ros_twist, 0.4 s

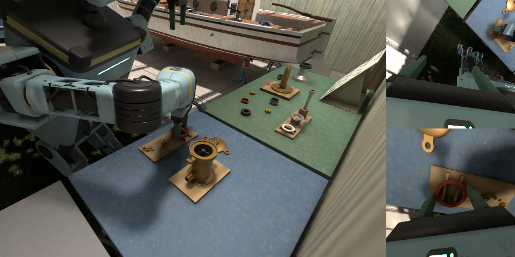R 384 55 38, -1 0 -100, 0 -100 0, 74. L 253 350 367, 0 0 -100, 0 -100 0, 110. Base. Camera 604 -567 536, -21 77 -60, 95 30 5

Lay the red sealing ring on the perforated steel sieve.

right_twist: {linear: {x: 0.046, y: -0.063, z: 0.131}, angular: {x: 0.00, y: 0.00, z: 0.03}}
right_gripper: {position: 0.064}
left_twist: {linear: {x: 0.000, y: 0.000, z: 0.000}, angular: {x: 0.00, y: 0.00, z: 0.00}}
left_gripper: {position: 0.110}
cmd_vel: {linear: {x: 0.000, y: 0.000}, angular: {z: 0.000}}
